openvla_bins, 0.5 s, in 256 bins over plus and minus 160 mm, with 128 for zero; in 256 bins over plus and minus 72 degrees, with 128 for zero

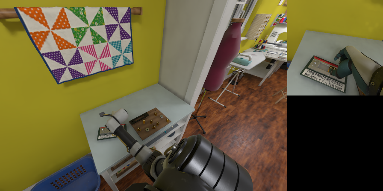R -232 199 811, -36 77 54, -18 -62 77, 20, tips 15 22 124, 15 72 126, 6 43 73, -10 40 63, -22 40 58. Base. Head -50 39. Camera 771, 0 -78 -63

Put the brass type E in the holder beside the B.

127 128 128 128 128 128 52 128 128 128 128 128 128 128 129 130 128 128 130 128 128 129 125 121 130 128 128
